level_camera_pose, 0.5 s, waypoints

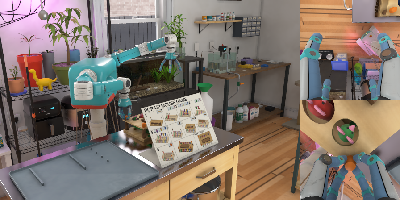R -159 609 1636, 2 100 -1, -75 1 -66, 13, tips 0 -16 121, 16 0 122, 0 11 120, -11 0 120. L 140 398 2046, 0 100 0, -10 0 -99, 126, tips 0 73 123, 73 0 123, 0 -73 123, -73 0 123. Base. Camera 1625, -1 29 96, 100 2 0
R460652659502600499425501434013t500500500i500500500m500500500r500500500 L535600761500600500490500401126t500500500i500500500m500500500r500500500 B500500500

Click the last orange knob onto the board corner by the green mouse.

R460652659502600500425501434001t500499500i499500500m500499500r501500500 L535600761500600500490500400126
